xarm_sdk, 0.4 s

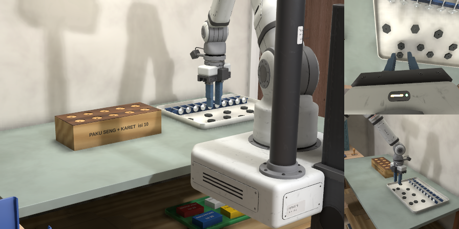R 548 -196 71, -1 0 -100, 20 -98 0, 32. Base. Camera -813 948 506, 78 -56 -26, -58 -81 0
arm.set_servo_cartesian([547.7, -195.9, 70.9, 180.0, 0.6, 11.6])
arm.set_gripper_position(244)
base.move(0.0, 0.0, 0.0)

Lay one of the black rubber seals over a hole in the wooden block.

arm.set_servo_cartesian([547.6, -196.1, 64.2, 179.9, 0.3, 11.6])
base.move(0.2, 0.0, 0.0)
